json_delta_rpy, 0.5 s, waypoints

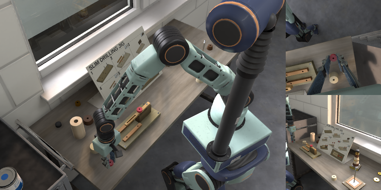R 170 469 67, 1 0 -100, -38 93 0, 26. Base. Camera -426 661 1135, 59 -35 -73, -51 -86 0

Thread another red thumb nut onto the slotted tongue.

{"arm": {"position": {"x": 42.9, "y": -67.2, "z": 41.1}, "rotation": {"roll": -0.4, "pitch": 0.6, "yaw": 49.4}, "grip": 0.12}}
